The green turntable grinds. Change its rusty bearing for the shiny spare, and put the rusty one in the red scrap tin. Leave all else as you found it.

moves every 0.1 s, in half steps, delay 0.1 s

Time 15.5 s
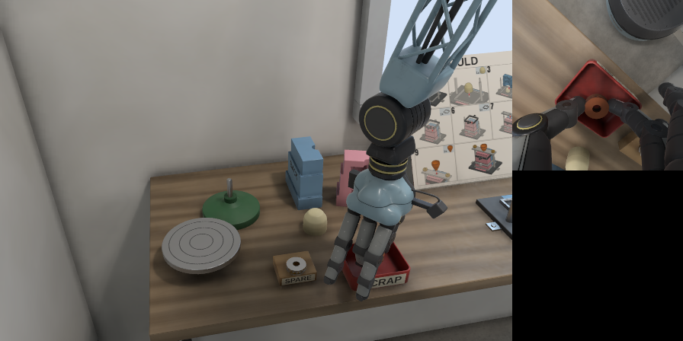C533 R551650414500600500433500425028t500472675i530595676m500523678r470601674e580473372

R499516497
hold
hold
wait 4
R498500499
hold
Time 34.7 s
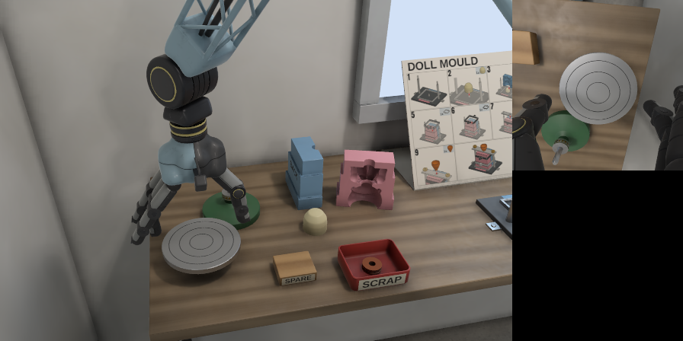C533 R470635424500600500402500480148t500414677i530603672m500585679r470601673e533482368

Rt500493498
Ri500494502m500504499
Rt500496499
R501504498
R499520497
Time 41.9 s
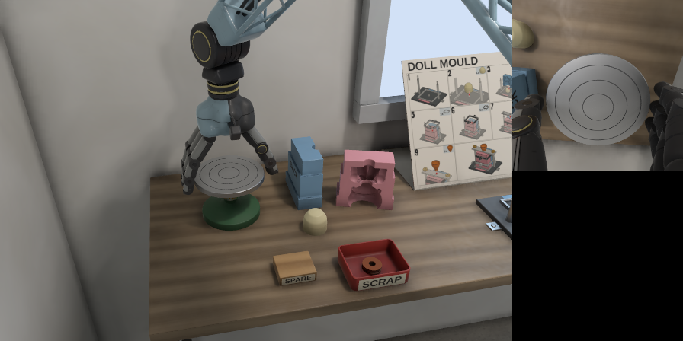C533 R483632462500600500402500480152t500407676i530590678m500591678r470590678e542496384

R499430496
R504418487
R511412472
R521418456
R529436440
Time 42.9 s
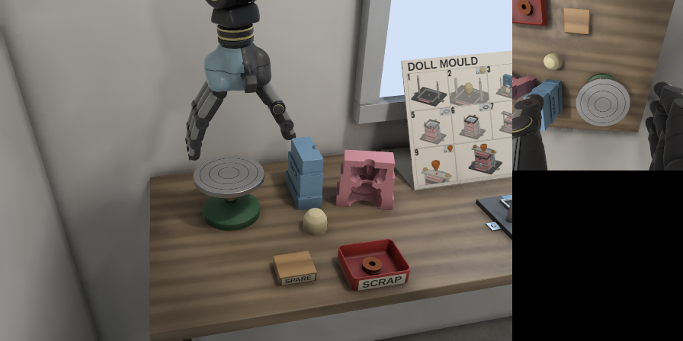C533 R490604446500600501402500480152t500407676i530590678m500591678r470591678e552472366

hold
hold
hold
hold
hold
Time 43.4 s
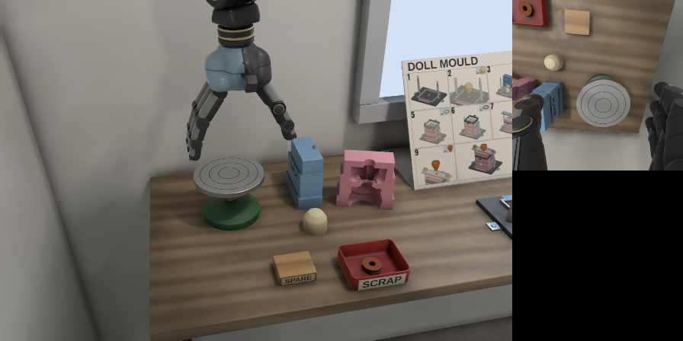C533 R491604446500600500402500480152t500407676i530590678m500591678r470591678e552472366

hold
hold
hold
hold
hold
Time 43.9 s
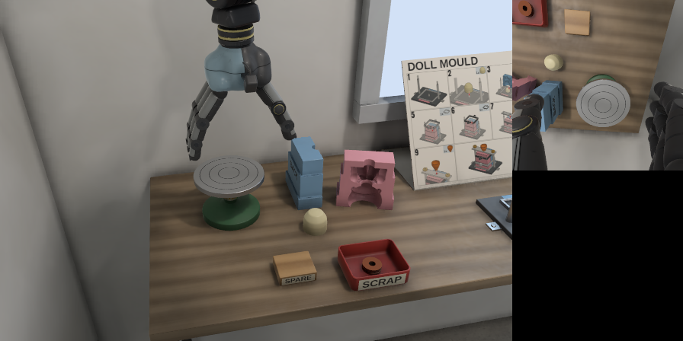C533 R491604446500600500402500480152t500407676i530590678m500591678r470591678e552472366

done
